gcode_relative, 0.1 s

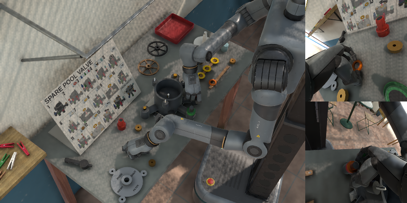R 335 33 53, 7 -14 -99, -49 85 -16, 25, tips 17 18 108, 27 75 109, 6 43 74, -13 40 66. L 467 377 -1, 1 -1 -100, -87 -50 -1, 18, tips 17 -22 107, 26 -69 109, 6 -44 69, -13 -40 61. Camera 127 1063 1407, 22 -55 -80, -93 -37 0

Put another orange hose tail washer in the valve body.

T1 G91 G1 X0.2 Y0.0 Z7.1 A0.0 B0.0 C0.0 S31.1
T1 M100 (thumb) -0.1 -2.6 0.5
T1 M100 (index) 0.6 2.0 0.5
T2 G91 G1 X-0.1 Y0.1 Z1.7 A0.0 B0.0 C0.0 S3.5
